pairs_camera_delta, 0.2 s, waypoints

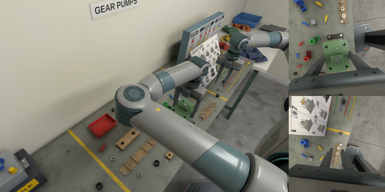R 462 -85 996, -4 73 69, 81 43 -40, 35. L 200 69 834, -4 72 69, 75 48 -45, 96. Base. Camera 777, 4 -72 -69

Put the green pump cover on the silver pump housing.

R: position x=+0 y=+0 z=+0 rotation rx=+0.3 ry=+0.2 rz=-0.1 | L: position x=+0 y=+11 z=+10 grip=-10 | base forward=+0 left=-1 turn_left=+0.0
